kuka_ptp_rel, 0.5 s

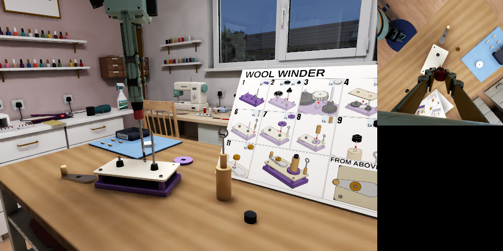R joints -10 25 117 0 38 -110, 662 111 227, 0 0 -100, 87 50 0, 31. Torso joints 160. Base. Camera 208 -296 270, 84 49 -22, 50 -87 -4

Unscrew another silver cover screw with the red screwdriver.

PTP_REL {A1 -0.85, A2 -1.76, A3 0.39, A4 0.34, A5 1.66, A6 41.28}
GRIP(0.3)
